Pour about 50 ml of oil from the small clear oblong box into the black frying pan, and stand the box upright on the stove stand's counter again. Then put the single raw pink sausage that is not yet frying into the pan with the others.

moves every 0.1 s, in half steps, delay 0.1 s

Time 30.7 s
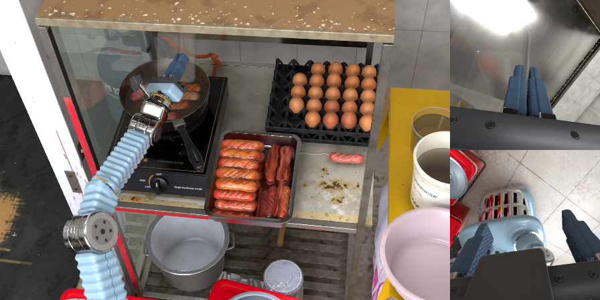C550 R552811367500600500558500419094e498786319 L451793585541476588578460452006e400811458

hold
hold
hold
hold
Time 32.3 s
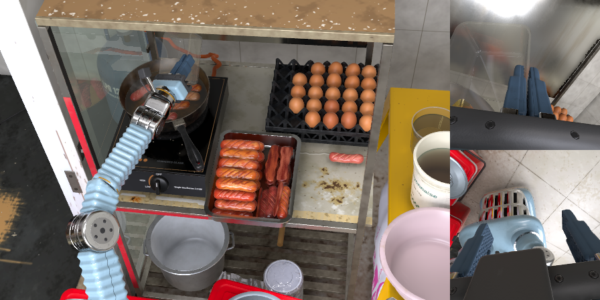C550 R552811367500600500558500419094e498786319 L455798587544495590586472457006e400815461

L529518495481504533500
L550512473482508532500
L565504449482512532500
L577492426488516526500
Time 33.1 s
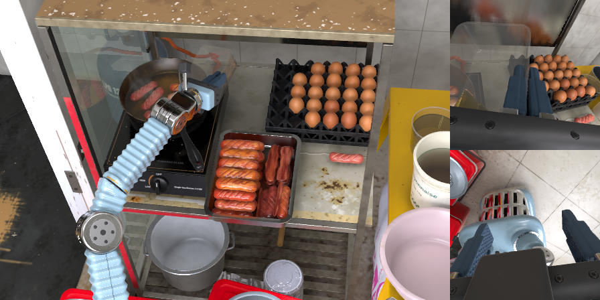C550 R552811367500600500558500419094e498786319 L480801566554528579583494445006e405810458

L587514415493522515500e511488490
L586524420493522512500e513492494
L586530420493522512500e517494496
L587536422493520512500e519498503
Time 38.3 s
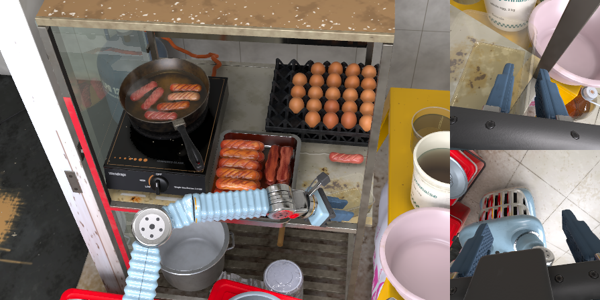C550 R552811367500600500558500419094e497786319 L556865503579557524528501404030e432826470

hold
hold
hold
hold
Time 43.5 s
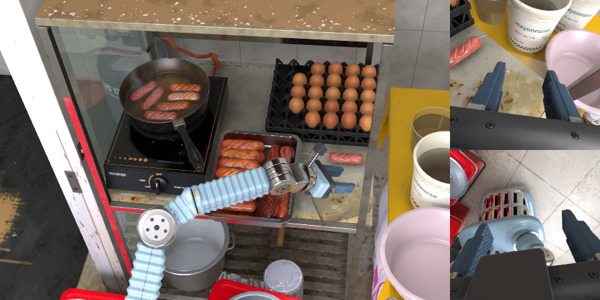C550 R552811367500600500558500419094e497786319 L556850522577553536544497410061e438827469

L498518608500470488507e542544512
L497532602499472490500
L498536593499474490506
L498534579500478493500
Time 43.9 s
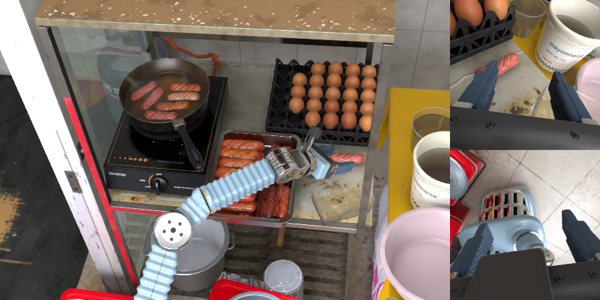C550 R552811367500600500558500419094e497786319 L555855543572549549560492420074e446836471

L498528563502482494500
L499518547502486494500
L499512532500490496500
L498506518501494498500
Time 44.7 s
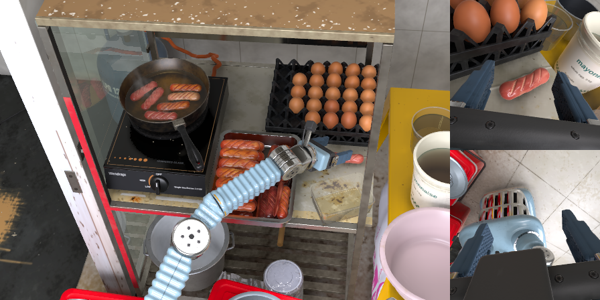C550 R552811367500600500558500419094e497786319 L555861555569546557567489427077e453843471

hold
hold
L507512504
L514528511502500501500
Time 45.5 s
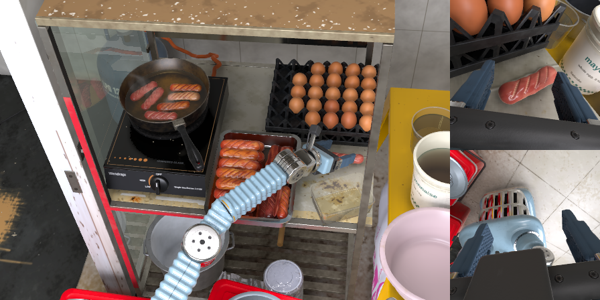C550 R552811367500600500558500419094e497786319 L559869557568546557568490427077e459849470

L503516502500500500500
hold
hold
hold
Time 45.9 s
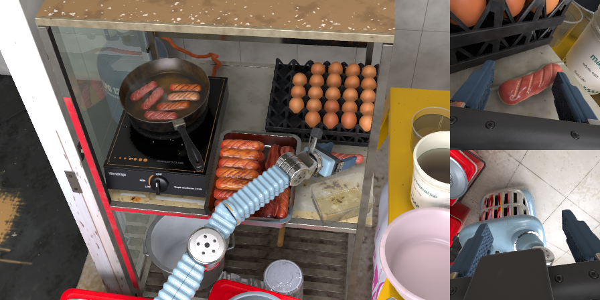C550 R552811367500600500558500419094e497786319 L559872558568546557568490427077e462852469

L499496497500500500460
L499496497500500500460
L498496496500500500460
L497496498500500500490
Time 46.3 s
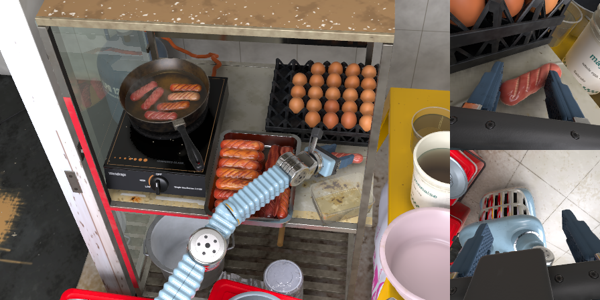C550 R552811367500600500558500419094e497786319 L560872558568546557568490427041e462852469

L497496498500500500490
L499496497500500500490
L499496497500500500490
L499496497500500500490
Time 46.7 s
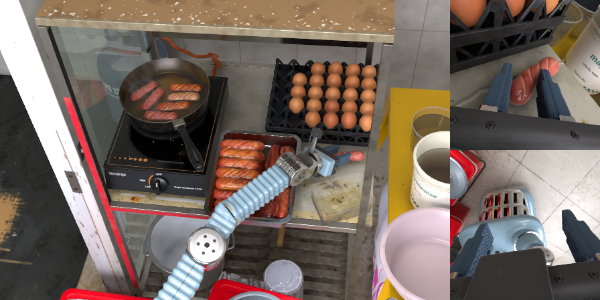C550 R552811367500600500558500419094e497786319 L559872558568546557568490427034e462852469

L499496497500500500490
L498496499500500500491
hold
L497498498500500500491
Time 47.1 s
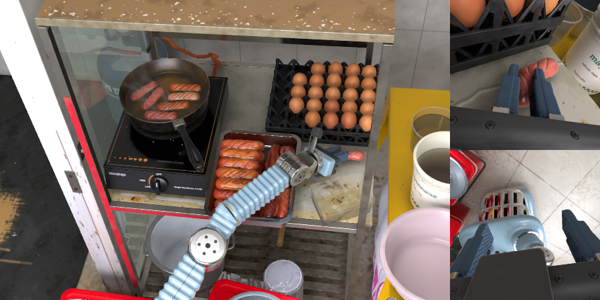C550 R552811367500600500558500419094e497786319 L559872558568546557568490427019e463853469

hold
L498498499500500500505
L499498497
hold
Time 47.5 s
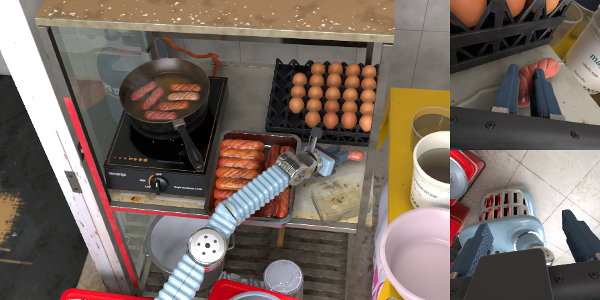C550 R552811367500600500558500419094e497786319 L560872558568546557568490427020e462853469

hold
hold
L496482495
L494468491501500498500
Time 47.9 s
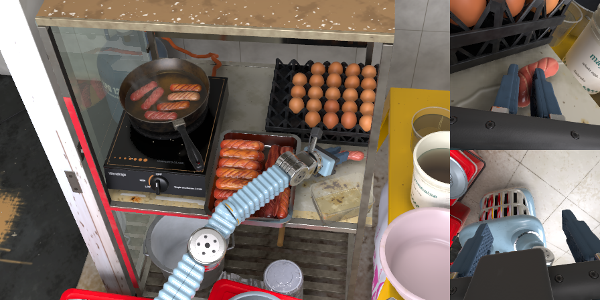C550 R552811367500600500558500419094e497786319 L559872558568547557568490427020e462852469

L490452489
L489444488
L485432486
L484426485
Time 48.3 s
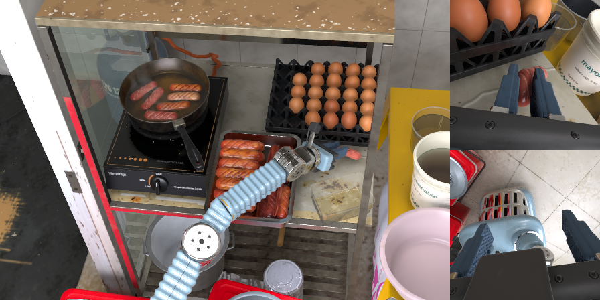C550 R552811367500600500558500419094e497786319 L558863557568546557568490427020e459847470

L485428486
L487438487
L490450489
L494462491
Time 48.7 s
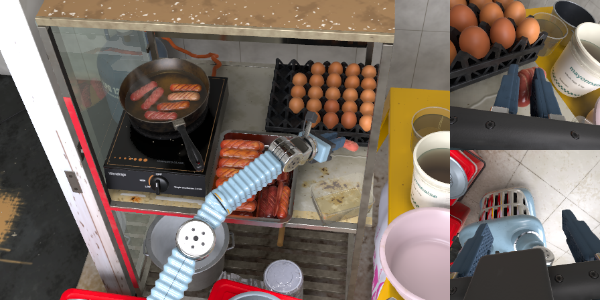C550 R552811367500600500558500419094e497786319 L555850554568546557568490427020e456839468

L496478495
hold
hold
hold
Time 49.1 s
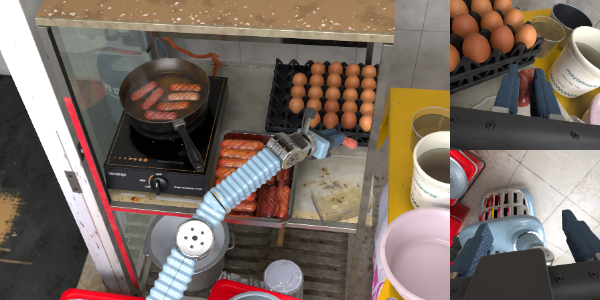C550 R552811367500600500558500419094e497786319 L554847554568546557568490427020e457838468

L499496497
L497494498
L482486503500496500500
L462478507502492501500
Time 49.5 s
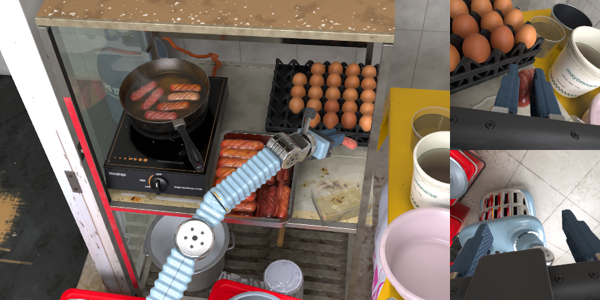C550 R552811367500600500558500419094e497786319 L553847554568546557568490428020e456838468

L441468510503486502500
L428460513503484502500
L413452518502480504500
L399448521502478504500e439454495
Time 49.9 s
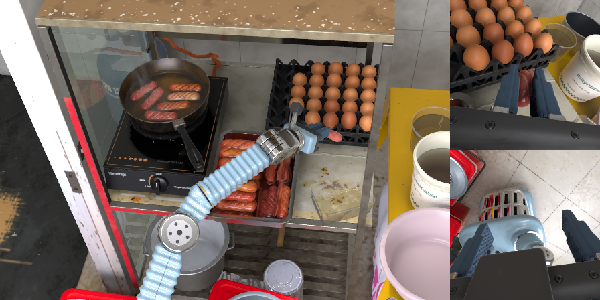C550 R552811367500600500558500419094e497786319 L540840557560546565576492435020e444828468

L392444524504476505500
L391444523504476505500
L392442522504474505500
L392442522505474503500
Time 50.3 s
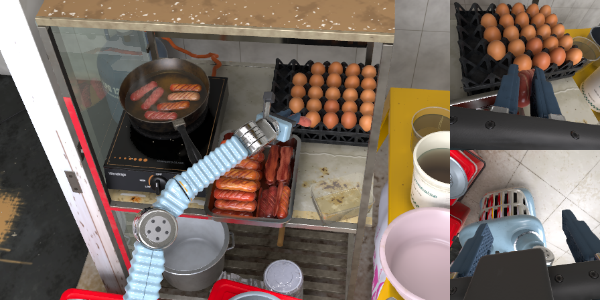C550 R552811367500600500558500419094e498786319 L518830562547545576586496449020e432819465

L392446524505476503500
L390450528505476503500
L389456529503478502500
L388464536504480500500
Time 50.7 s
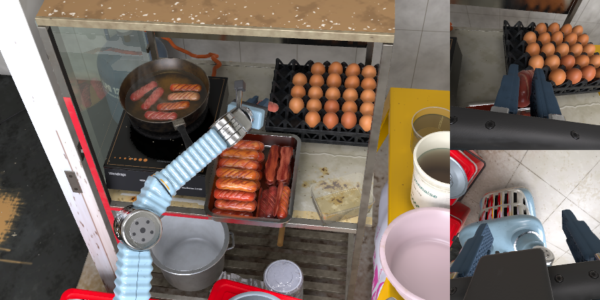C550 R552811367500600500558500419094e498786319 L496820568533543584593499464020e424812461

L388474538506484499500
L391482542507484500500e460498500
L388482543507484500500
L388484546507484500500
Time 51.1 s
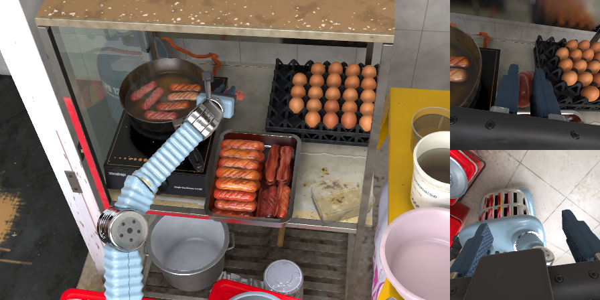C550 R552811367500600500558500419094e498786319 L474817577523540589597500474020e416811460

L388482543507486500500
L388484543507486500500
L388484543507486497500
L393486542507486497500
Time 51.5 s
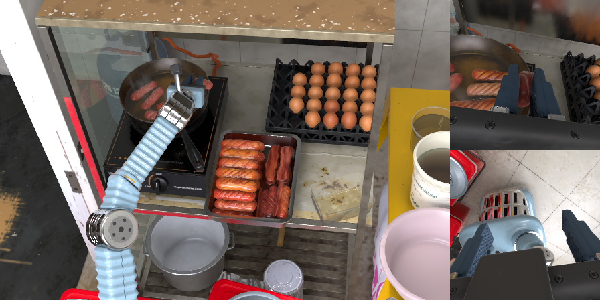C550 R552811367500600500558500419094e498786319 L452814586515536592599500484020e411813461

L402488540506486499500
L417496535504488500500
L436506530504490500500
L455514526503492499500
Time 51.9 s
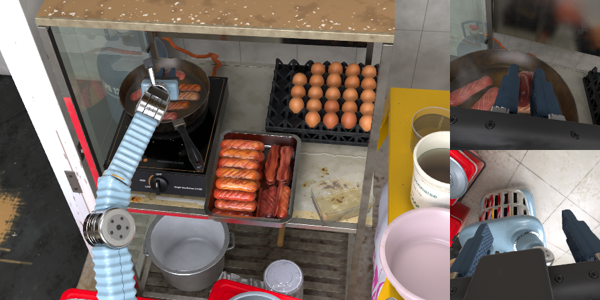C550 R552811367500600500558500419094e498786319 L435815594508533594600500492020e409817465

L469520523
L477528521500496500500
L484530518500496500500
L489532517
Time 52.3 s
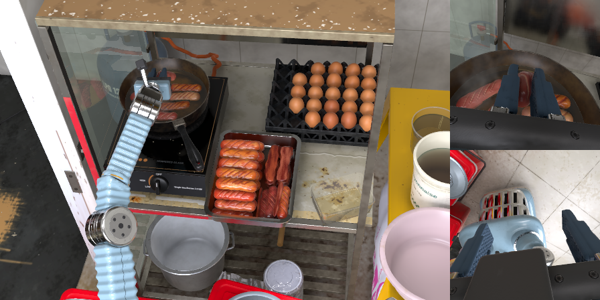C550 R552811367500600500558500419094e498786319 L429821599505533594600500495020e409822468

L494532517500498500500
L494534517
L495534516497498501500
L495534516
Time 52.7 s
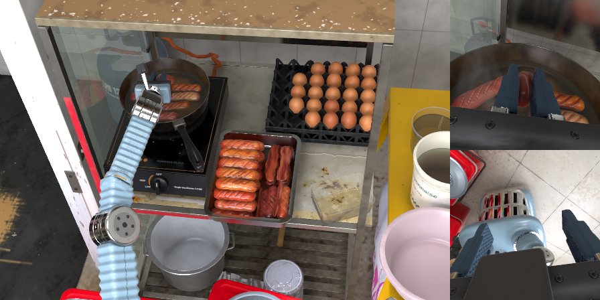C550 R552811367500600500558500419094e498786319 L428828603503534594600500496020e410826471

L496532514498498499500
L495526511500498500525
L497512505
L499502502
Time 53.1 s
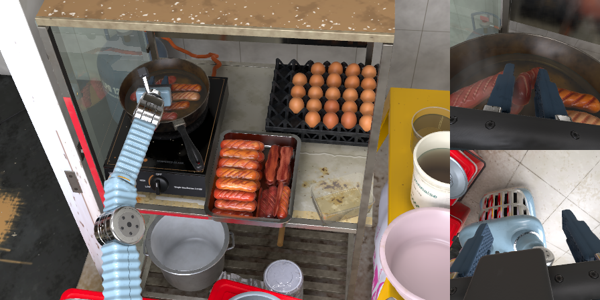C550 R552811367500600500558500419094e498786319 L428834605503535594600500497044e412831473

hold
hold
hold
hold
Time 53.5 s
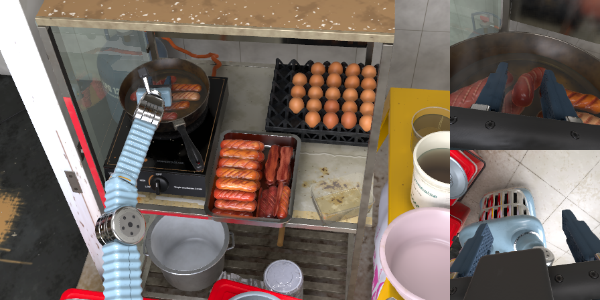C550 R552811367500600500558500419094e498786319 L427834606502535594600500497045e412831474

hold
L500494496
hold
hold
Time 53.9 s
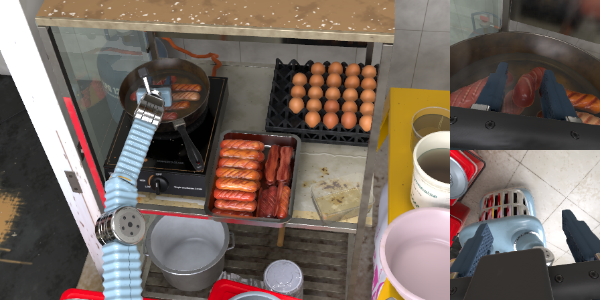C550 R552811367500600500558500419094e498786319 L428834605502535594600500497045e412831473

hold
hold
hold
hold
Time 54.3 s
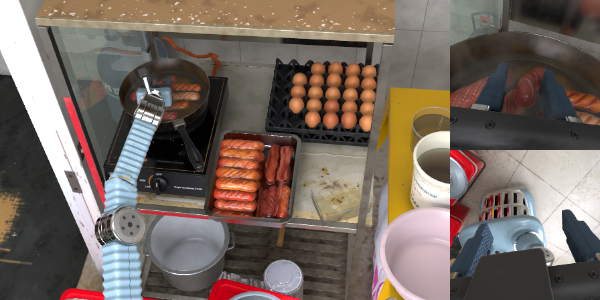C550 R552811367500600500558500419094e498786319 L428834605502535594600500497045e412831473

hold
L498480492
L499462487500500500503
L498442480
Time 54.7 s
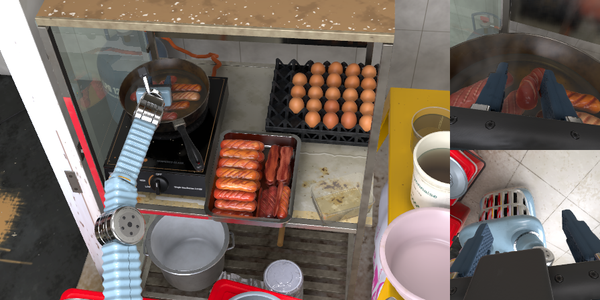C550 R552811367500600500558500419094e498786319 L427831604502535594600500497045e412829473

L500434474498500499509
L500428455
L498428435500500500511e453428447
L494436416e439410421
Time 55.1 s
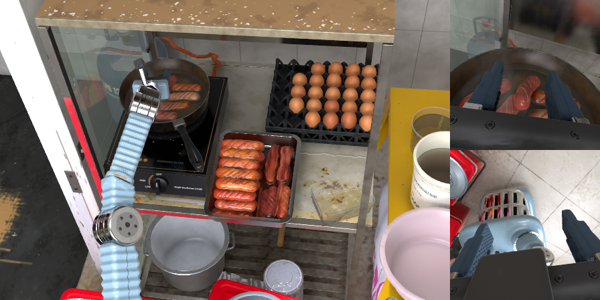C550 R552811367500600500558500419094e498786319 L427818597502535594600500498065e408820467

L496450405500502500510
L497460399
L497462399498500499510
L497462404
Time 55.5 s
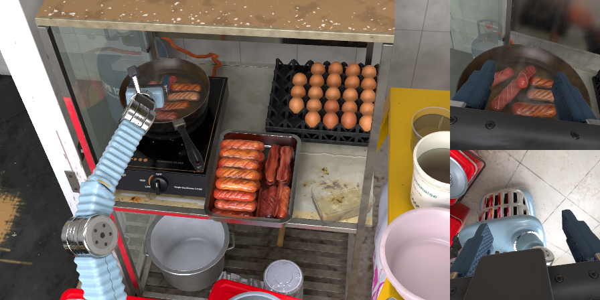C550 R552811367500600500558500419094e498786319 L427810578503535594600500497086e401802447

L496466412498500499506
L498470425
L499474438500500500503
L499480452
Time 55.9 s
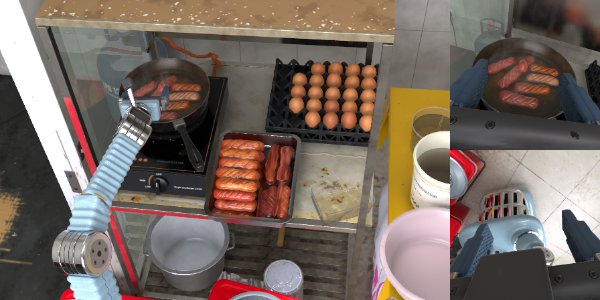C550 R552811367500600500558500419094e498786319 L426804563503535594600500497094e404791430

L498484466
L497490482
L498494492
hold
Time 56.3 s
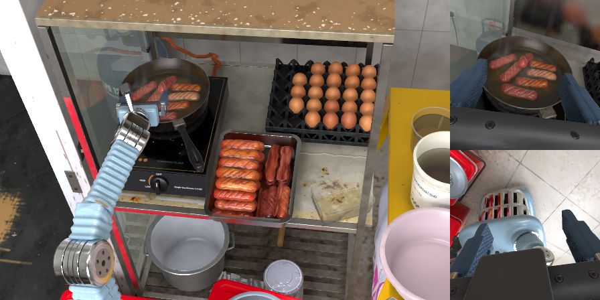C550 R552811367500600500558500419094e498786319 L426803558503535594600500497094e406789425

hold
hold
hold
hold
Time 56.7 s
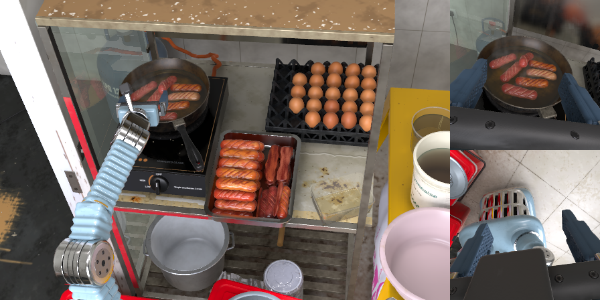C550 R552811367500600500558500419094e498786319 L426803558503535594600500497094e406789426

hold
hold
hold
hold
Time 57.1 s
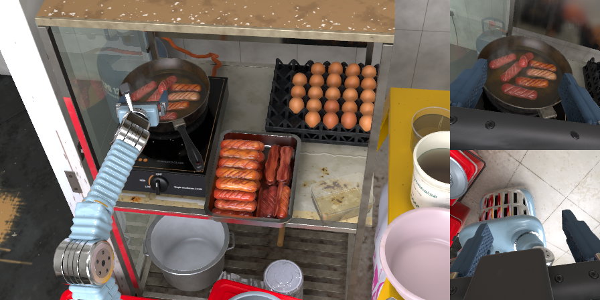C550 R552811367500600500558500419094e498786319 L426803558503535594600500497094e406789426

hold
hold
hold
hold
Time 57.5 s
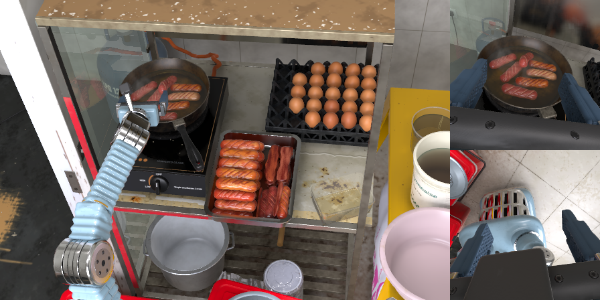C550 R552811367500600500558500419094e498786319 L426803558503535594600500497094e406789426

hold
hold
hold
hold
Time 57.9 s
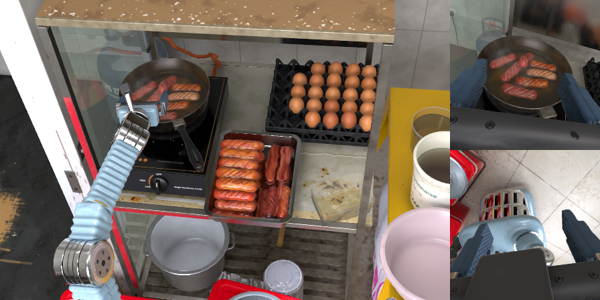C550 R552811367500600500558500419094e498786319 L426803558503535594600500497094e406789426

done
